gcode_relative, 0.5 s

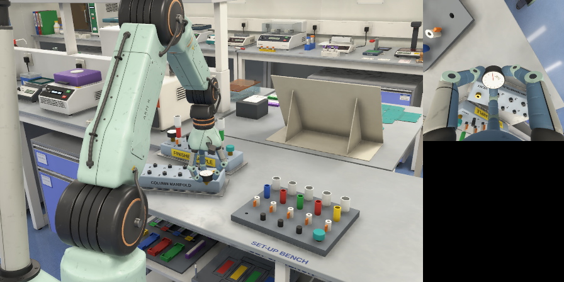R 447 146 104, 0 0 -100, -34 94 0, 35, tips 0 -25 146, 22 12 146, -23 13 146. Base. Camera -403 -520 635, 74 56 -37, 59 -81 -4

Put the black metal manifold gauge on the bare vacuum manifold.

G91 G1 X-1.7 Y118.1 Z11.8 A-0.2 B-0.2 C7.4 S20.3
